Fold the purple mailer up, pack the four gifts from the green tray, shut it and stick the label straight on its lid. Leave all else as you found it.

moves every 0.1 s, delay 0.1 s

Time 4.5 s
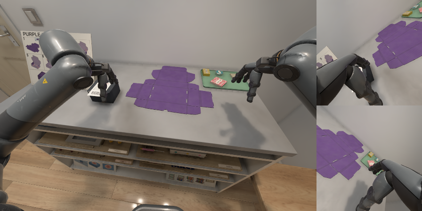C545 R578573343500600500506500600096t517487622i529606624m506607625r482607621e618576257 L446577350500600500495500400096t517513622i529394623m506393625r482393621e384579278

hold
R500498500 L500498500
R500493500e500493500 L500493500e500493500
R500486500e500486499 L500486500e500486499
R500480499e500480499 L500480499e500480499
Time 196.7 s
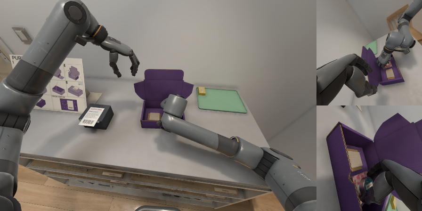C545 R513625357533593517454500589054t517511624i527582625m506583624r484582621e584599282 L463564361500600500405500468040t517482624i526426625m506425625r485425621e395565297

R501461496500501501500t500491500i501509500m500508500r499509500
R506458494500502502500t500486500i501514500m500513500r499513500
R521466489499504503500t500485500i501514500m500514500r499512500
R537477486498507505500r499509500
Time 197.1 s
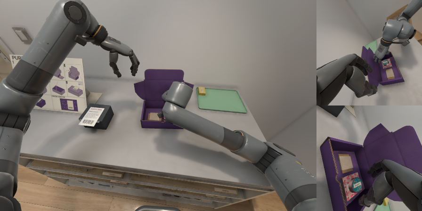C545 R514611355532593517455499589070t517503624i528591625m506590625r483591621e584596285 L463564361500600500405500468040t517482624i526426625m506425625r485425621e395565297

R548485488497510507500
R552488494497512508500
R553492503497513508500r500501500e524498477
R552495512497513508500
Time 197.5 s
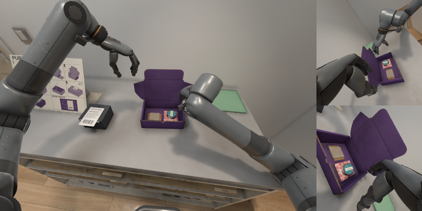C545 R535603351523597509470498595089t517493624i528599625m506600624r483599621e594597276 L463564361500600500405500468040t517482624i526426625m506425625r485425621e395565297

R547498523498512508500
R543501531498512507500
R537504538498511506500
R531506543499510506500
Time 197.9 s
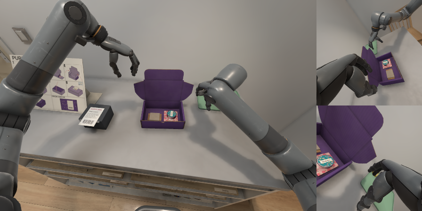C545 R555603361513599502487500599089t517493624i528599625m506600624r483600621e600595271 L463564361500600500405500468040t517482624i526426625m506425625r485425621e395565297

R525508547499510505500
R520510549500509504500
R516511550501507504500
R513512551501507504500
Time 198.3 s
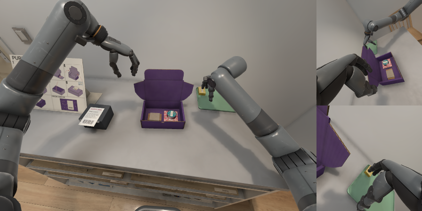C545 R565607381505600499501501600089t517493624i528599625m506600624r483600621e595592279 L463564361500600500405500468040t517482624i526426625m506425625r485425621e395565297

R510512551501507503500
R507513551501506502500
R504514551502506501500
R501514547503506500500
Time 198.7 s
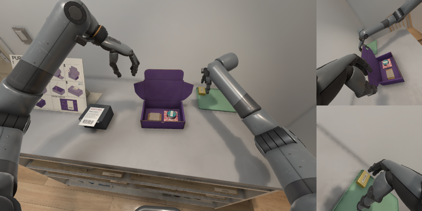C545 R569612403500600497510503599089t517493624i528599625m506600624r483600621e585585292 L463564361500600500405500468040t517482624i526426625m506425625r485425621e395565297

R499509529
R499502511
hold
hold
